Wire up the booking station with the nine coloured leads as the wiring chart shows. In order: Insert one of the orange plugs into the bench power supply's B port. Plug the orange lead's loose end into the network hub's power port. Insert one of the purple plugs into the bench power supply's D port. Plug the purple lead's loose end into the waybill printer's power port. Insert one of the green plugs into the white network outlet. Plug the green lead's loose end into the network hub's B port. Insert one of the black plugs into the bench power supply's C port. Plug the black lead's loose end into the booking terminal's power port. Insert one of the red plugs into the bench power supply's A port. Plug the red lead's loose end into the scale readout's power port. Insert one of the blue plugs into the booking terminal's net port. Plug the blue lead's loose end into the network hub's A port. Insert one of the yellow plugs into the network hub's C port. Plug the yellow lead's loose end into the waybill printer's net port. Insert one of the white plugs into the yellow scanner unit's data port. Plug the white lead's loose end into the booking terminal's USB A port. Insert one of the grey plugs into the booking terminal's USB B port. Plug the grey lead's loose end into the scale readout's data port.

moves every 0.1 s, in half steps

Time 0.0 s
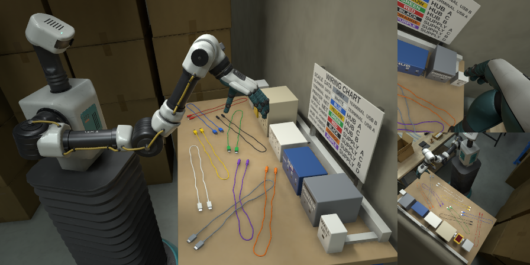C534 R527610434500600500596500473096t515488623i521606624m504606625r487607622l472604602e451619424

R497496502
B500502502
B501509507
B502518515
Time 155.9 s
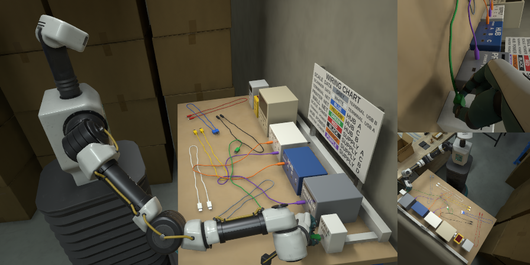C534 R573702385570570509490497599004t515533624i516559625m507545563r490543556l478542551e465658367

R504496502
R507496502t501515496i503485495
R507494502t501518494i503482493
Rt501520493i504479492
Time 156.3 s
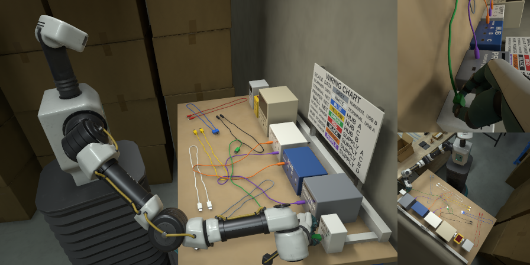C534 R573702386570570509490497599004t516533624i516559625m507545563r490543556l478542551e466657368

Rt501523491i504477490
Rt502526489i504474488
Rt502528488i503472486
hold
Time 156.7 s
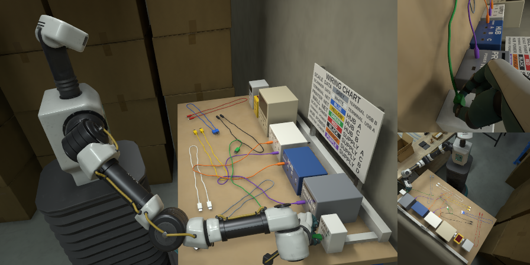C534 R574702386570570509490497599003t515534624i516559625m507545563r490543556l478542551e466657368

hold
R501496502500498500500t503532485i506467483
R503496500t503533484i506466482
R507496502
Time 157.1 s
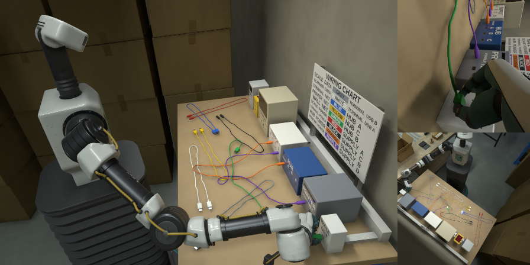C534 R574702385570571510489497599003t515534624i516559625m507545563r490543556l478542551e467657369

R510496503
R512496503
R515496503
R515496503499500498500
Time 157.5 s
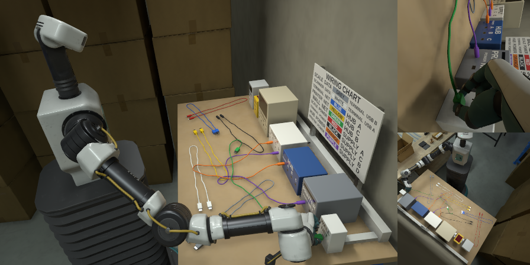C534 R575702385570571510489497599003t516534623i517559625m507545563r490543556l478542551e469656370

R517496502
R518496504499500498500
R518496504
R515496503
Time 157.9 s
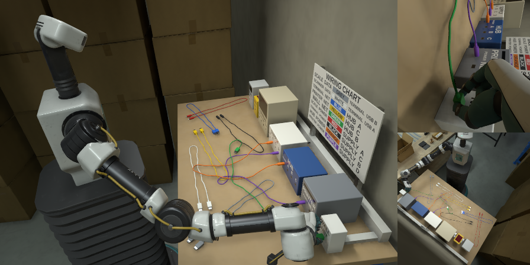C534 R576702386569571510488497599002t517535623i517560626m507545563r490543556l478542551e471654372

hold
R517498502
R514498502
R506498501
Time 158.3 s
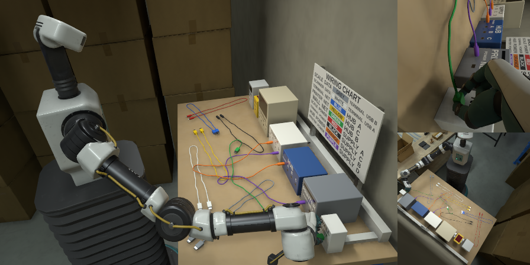C534 R576701385570571510488498599002t517535623i517560626m507545563r490543556l478542551e472654373

R496498501t502532485i506464481
R494498502
hold
hold
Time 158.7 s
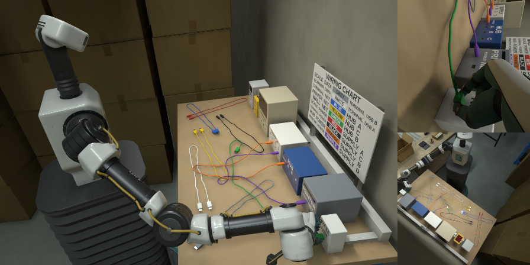C534 R576702386570571510488498599002t516535623i516560626m507545563r490543556l478542551e469655370

hold
R497496502
hold
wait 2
Rt502521492i504478491
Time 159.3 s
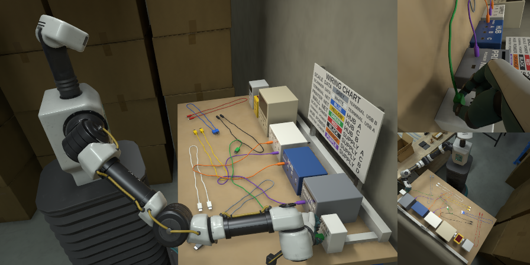C534 R575702386570571510488498599003t516535623i516560626m507545563r490543556l478542551e469656370

Rt500504499i500496499
Rt499498500i497501500
Rt499497500i493504500
Rt500493500i498506499m500500502r500499501l500499501
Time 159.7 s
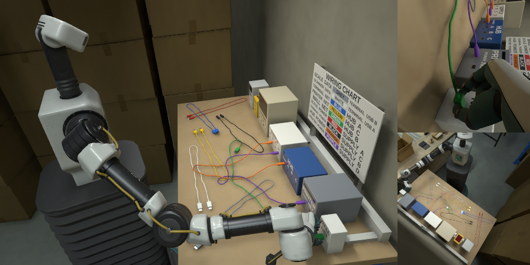C534 R575702385570571510488498599007t516532624i517563626m507545563r490543556l478542551e469656370

Rt500493500i498506498m500499506r500497503l501497503
Rt499496500i498504499m500498507r500498506l501497504
Ri499501500m500499507l501499505
R496494501m500500505r500500503l500500504
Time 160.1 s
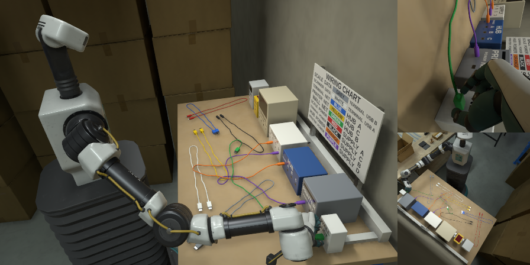C534 R575702386570571510488498599014t515526624i515568625m507543571r490540562l479539556e469656370

Rr500500502l500500502
Rm499500502r500500502l500500502
Rt500500501m499500502r500500502
Rr500500502l500500502
Rr500500502
Rr500500502l501500501
hold
R497496502
hold
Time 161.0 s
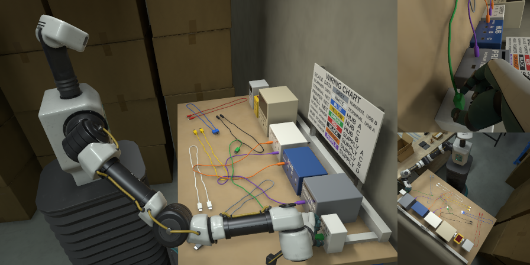C534 R575702385570571510488498599014t515526625i515567625m506543574r490540566l479539559e469656370

hold
R497494502
hold
Ri500501500
R490480500
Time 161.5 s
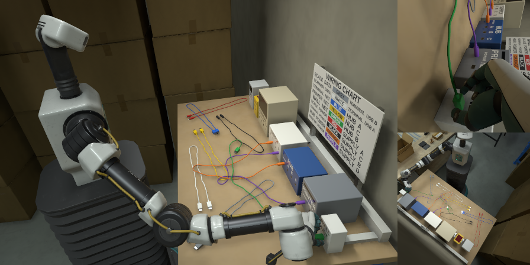C534 R575701386570571510488498599014t515526625i515568625m506543574r490540566l479539559e469656370

R484462500500502500500
R473450498500510500500
R462452500500522500500
R457464506499534498500
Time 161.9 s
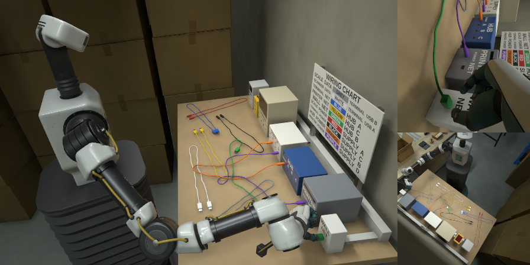C534 R571694385570571504496498600014t515526625i516568625m506543574r490540566l479539559e461657362

R459478512499546498500
R464490516500552500500
R468494518502554499500t500499500
R472496517502556499500
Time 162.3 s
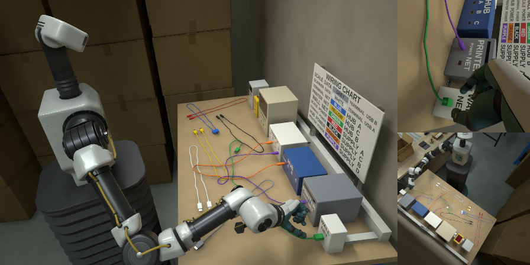C534 R563691387567571477534498594015t515526625i516568625m506543574r490540566l479539559e448664358

R476498514499558498500
R476500514499560498500
R476500511499560498500
R476500511497562500500
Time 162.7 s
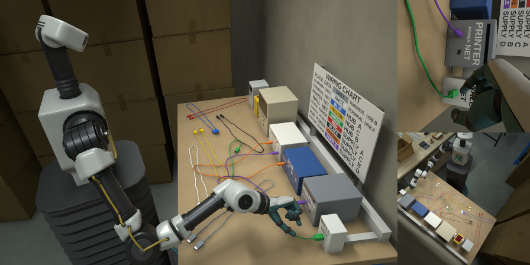C534 R558691388553570452569498573015t515525625i516568625m506543574r490540566l479539559e443676372

R476500511498560501500
R476500511498560501500
R477502510498560501500
R477502510497560502500
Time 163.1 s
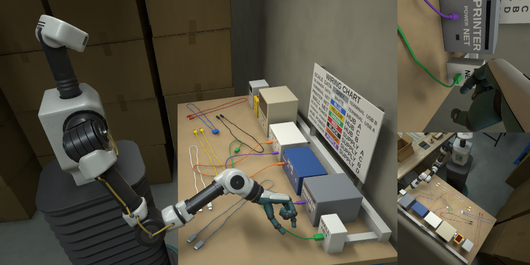C534 R552692389529570435592498539015t515525625i516568625m506543574r490540566l479539559e444683392

R477502510497560502500
R477500510498560501500
R477500510498560501500
R478500507500560503500
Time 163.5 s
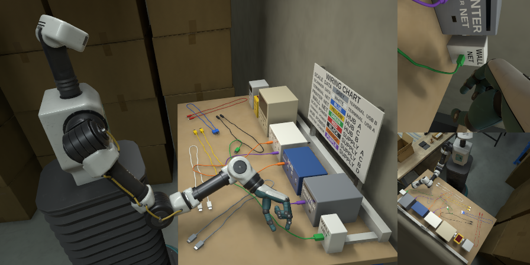C534 R547692390500570429600499498015t515525625i516568625m506543574r490540566l479539559e449682407

R478500507500560503500
R477500506498558501500
R477500506498558501500
R478498505498556501500
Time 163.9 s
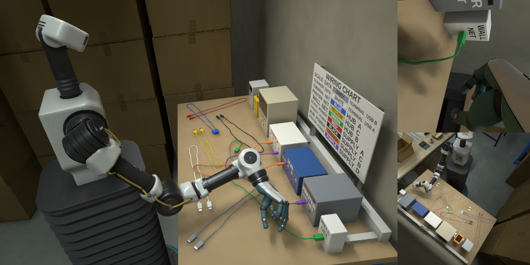C534 R541693391470570435591499458015t515525625i516568625m506543574r490540566l479539559e457677416

R478498505500552503500
R480498503501544502500
R484498502500534500500
R491496502500522500500
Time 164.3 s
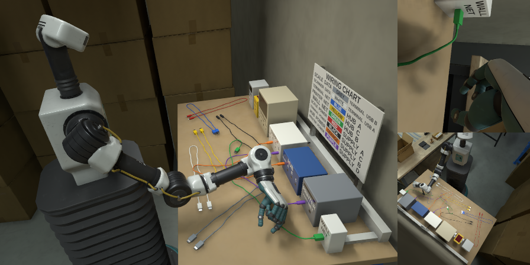C534 R538694392453570446576500434015t515525625i516568625m506543574r490540566l479539559e464671419

R494496502
R496496501500504500500
R496498501
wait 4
R500498500
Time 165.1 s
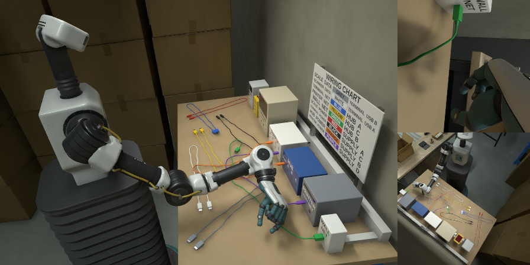C534 R537693392451569447573500432015t515525625i516568625m506543574r490540566l479539559e466669419

hold
hold
hold
B501502501
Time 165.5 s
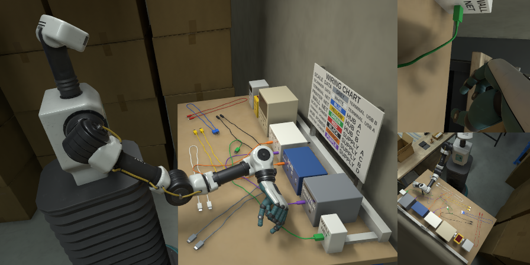C534 R538694392451569447573500432015t515525625i516568625m506543574r490540566l479539559e466669419

B502508503
B505517506
B507527509
B509537512
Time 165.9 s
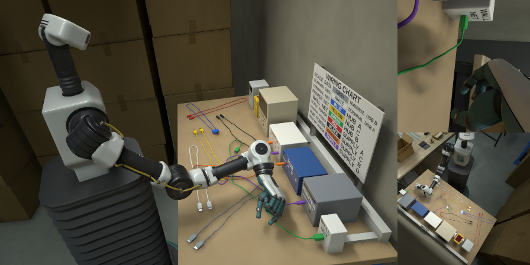C534 R538694404452570446575500434015t515525625i516568625m506543574r490540566l479539559e466669427

B511546515
B513552518
B515558520
B516564521
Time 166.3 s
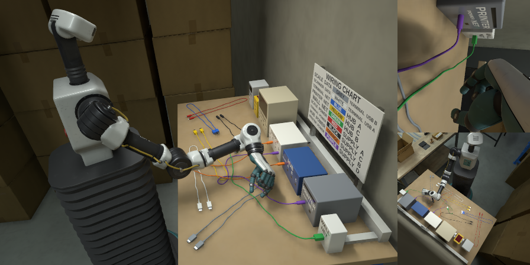C534 R537694435455569444578500438015t515525625i516568625m506543574r490540566l479539559e463669453

B516567522
B516569523
B517569523
B517568523
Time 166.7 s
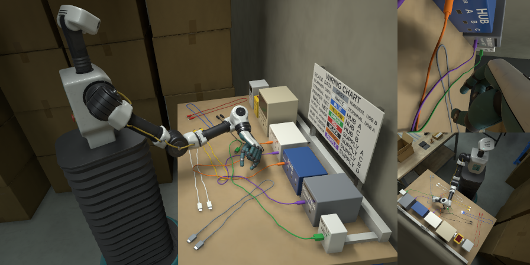C534 R532693474459569441582500443015t515525625i516568625m506543574r490540566l479539559e458669487

B515563521
B514560520
B514555518
B512548516
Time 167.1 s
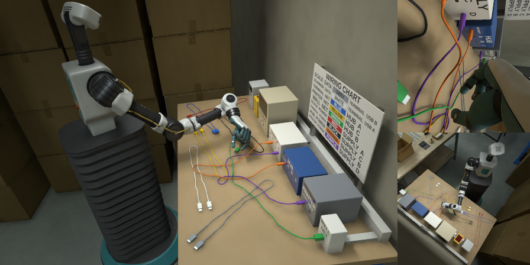C534 R527694507462569439585500448015t515525625i516568625m506543574r490540566l479539559e452669516

B510539513
B507530511
B505521507
B503511504
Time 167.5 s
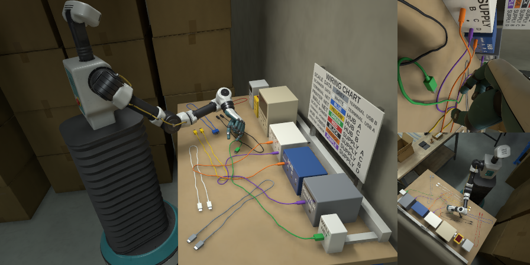C534 R524693523464569437587500450015t515525625i516568625m506543574r490540566l479539559e448669532

hold
hold
hold
hold
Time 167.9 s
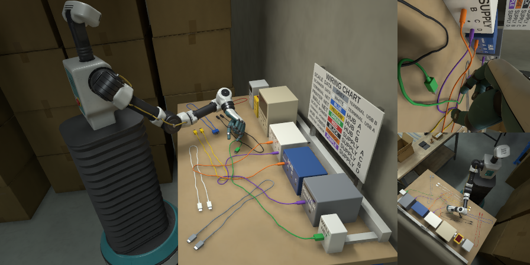C534 R524694522464569438587500450015t515525625i516568625m506543574r490540566l479539559e448669533

hold
hold
hold
hold
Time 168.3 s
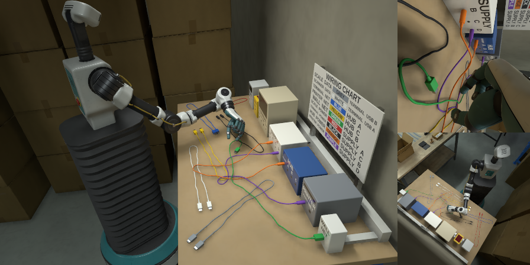C534 R524694523464569438587500450015t515525625i516568625m506543574r490540566l479539559e448669533

R500498500
R508504504
R518510506
R523514507500498500500
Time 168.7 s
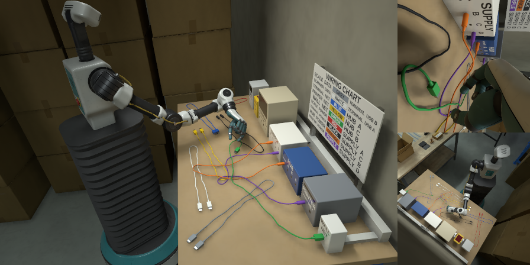C534 R527696524464569437587500450015t515525625i516568625m506543574r490540566l479539559e450668534

R522512505
R512506503
R503500500
hold
R497496500
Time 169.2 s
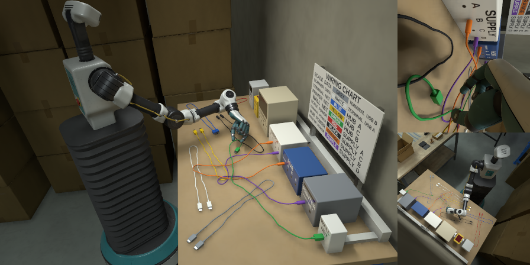C534 R529698524464569437587500451015t515525625i516568625m506543574r490540566l479539559e452665535

hold
R498510497500502500500
R498536488500506500500
R498552484500508500500
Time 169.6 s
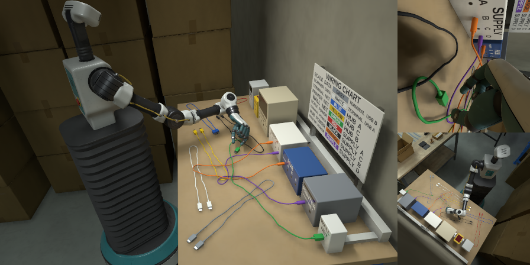C534 R529701523463569438586500449015t515525625i516568625m506543574r490540566l479539559e452665535

R497550487502506499500
R497538492502504499500
R496522498
R496510501
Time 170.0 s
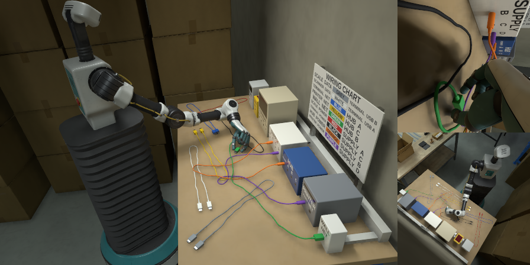C534 R529710521461570439584500446015t515525625i515568625m506543574r490540566l479539559e453664535

hold
Ri500499500
R497500500500500500500t501500500
hold
Rt501506500i500494500
hold
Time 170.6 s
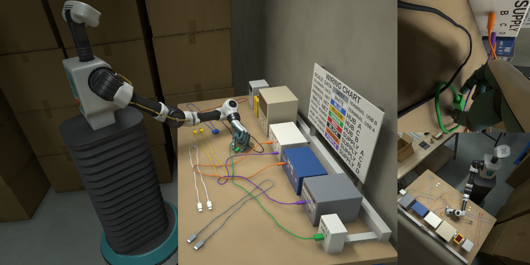C534 R529710522462570439584500446015t514525625i515568625m506543574r490540566l479539559e453664535

Rt501506500
Rt501506500i501492500
Rt501506500
Rt501506499i501491499
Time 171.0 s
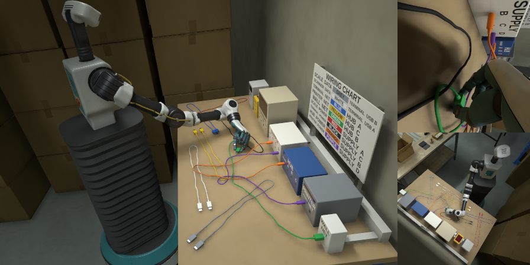C534 R530710521462570439584500446005t514533625i515564627m506543574r490540566l479539559e454664535

Rt501502499i501494498
Rt502512496i503484495m500500499r500500499l500500499
Rt503522492i505474490m500500497r500500497l500500497
Rt504530487i507467485
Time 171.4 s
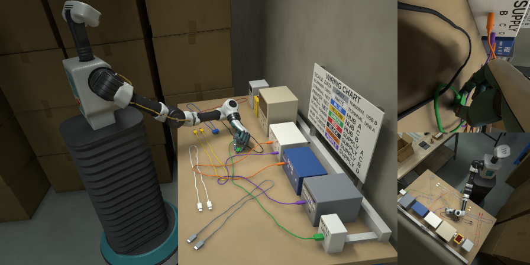C534 R530709521462569439584499446002t515535624i517562626m506543573r490540565l479539558e454664535

Rt503529487m500500497r500500497
Rt504528487m500500497r500500497l501501498
Ri506469485m500500497l501501498
Rm500500497r500500497l501501498
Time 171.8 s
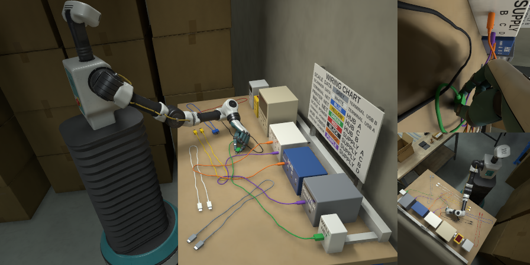C534 R529710521462569439584500446002t514536624i515561626m506544569r490540561l479540555e454664535

Rm500500497r500501497l500500498
hold
R496494501m500500497r500501497l500500498
R496480501
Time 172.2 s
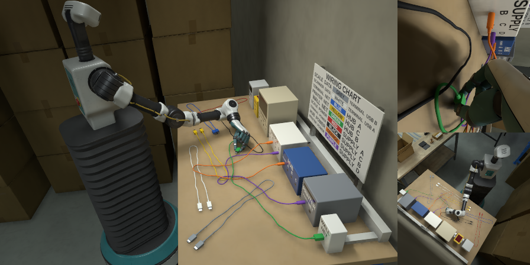C534 R529709522462570439584500446002t514536624i515561626m506544566r490541558l479541553e453664535

R498460501500494500500t505525490i506471488m500500497r500501498l500501498
R500442503500484500500t504517494i504479492m500501498
R501444504500468500500t503513496i503484495m500501498r500501499
R501456504500454500500r499501499
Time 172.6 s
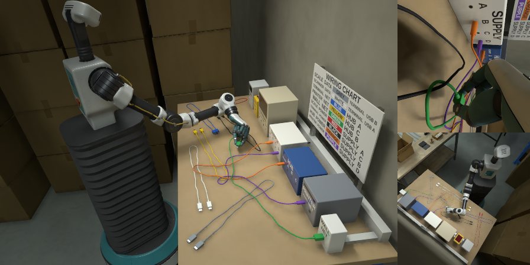C534 R530700522471570434592500460003t516535624i517561626m506545563r490542556l478541551e450668532

R502470503500444500500t501515495i501482494r499502499
R504476505500442500500
R504480502499440498500r500501500
R504484502499440498500t502519493i504479492
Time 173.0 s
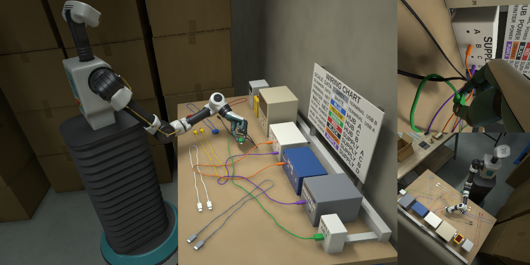C534 R533696522500570428600500500003t516535624i515561626m506545562r490543556l478542551e440677525

R504486502500440500500t502522492i504477491
R504486502500442500500t503524490i505474489
R504484502500442500500t503527489i505471487
R504484499500440500500t503530487i506468485
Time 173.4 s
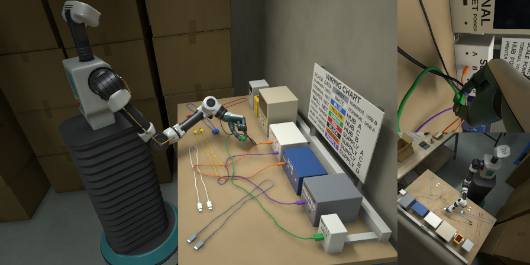C534 R535694523529570434592500540003t516535624i516561626m506545562r490543556l478542551e433683514

R504484499500440500500
R506486498500440500500
R506486498500442500500
R506484498502442499500
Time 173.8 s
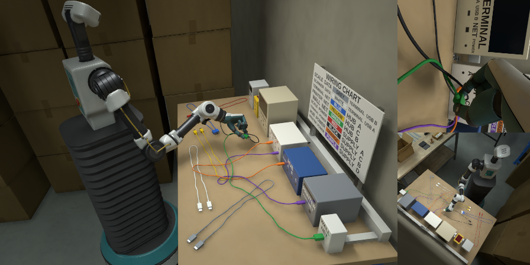C534 R538692523551569448571501571002t516535624i516560626m506545562r490543556l478542551e431683497

R506484498503442500500
R509486498501440502500
R510486497501440502500
R510486497501440502500
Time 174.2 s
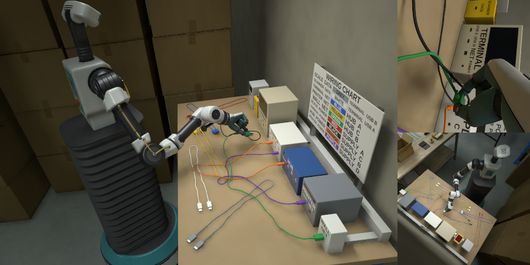C534 R540689524568569477531500595002t516535624i516560626m506545562r490543556l478542551e435674474

R509486495501442502500
R511488494501444502500
R512486493501448502500
R512486493501450502500
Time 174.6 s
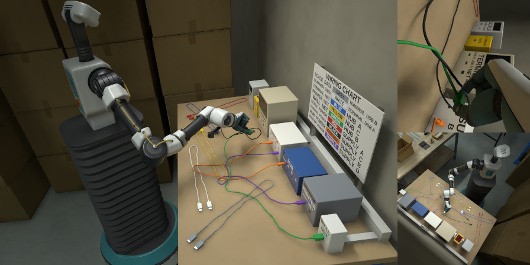C534 R543687524572570505493500600002t516535624i516560626m506545562r490543556l478542551e442658459

R512488496500456500500
R510488497500464500500
R504490499501476502500t503528488i505469486
R502492499501488502500t502526489i504472487
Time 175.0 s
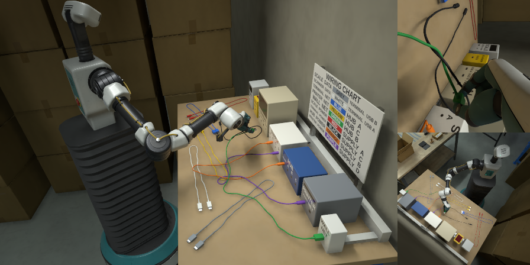C534 R544686524569569521471500596002t516535624i516560626m506545562r490543556l478542551e448651458

Rt501518494i503480492r500500499
Rt501514495i502483494
hold
Rt501515495
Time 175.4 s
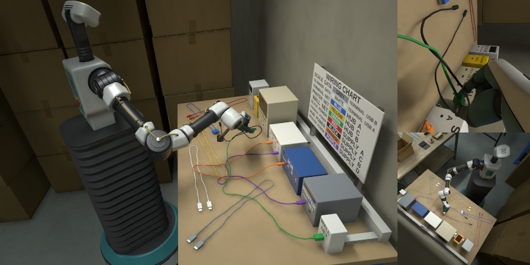C534 R544685524569570521471500596003t515534624i516560626m506545562r490543555l478541551e448651458

B500496497
B501488489
R499498498 B501477479
B501468470
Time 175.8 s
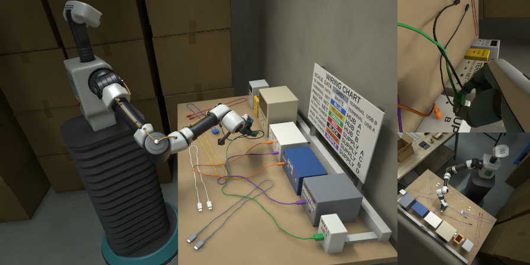C534 R546685516569570519474500597003t515534624i516560626m506545562r490543555l478541551e448651452

B501460464
B502455459
B501455458
B501457460
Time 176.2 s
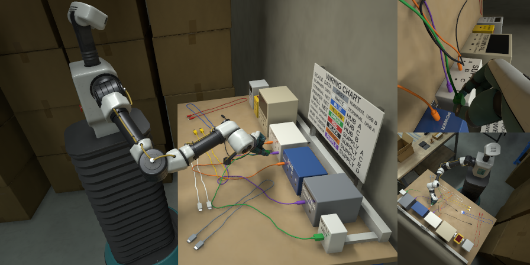C534 R553686475571570510486499599003t515534624i516560626m506545562r490543555l478541551e448651429

B501462465
B501469472
B501480481
B500491491
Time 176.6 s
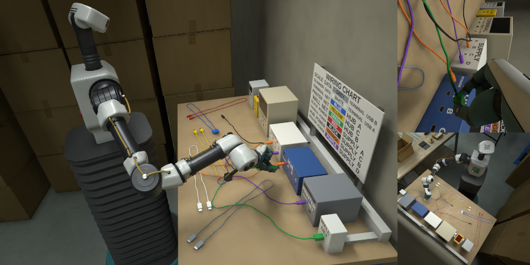C534 R554686452572570505494499600003t515534624i516560626m506545562r490543555l478541551e445651412

hold
hold
hold
hold
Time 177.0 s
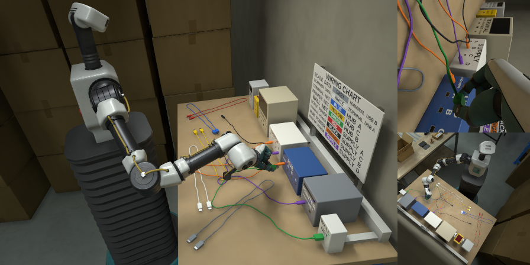C534 R553685454572570505494500600003t515534624i516560626m506545562r490543555l478541551e445651411

hold
hold
hold
hold
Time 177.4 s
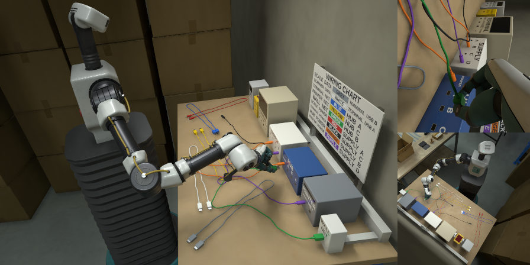C534 R554686453572570505494500600003t515534624i516560626m506545562r490543555l478541551e445651411

hold
hold
R510504503
R521512507
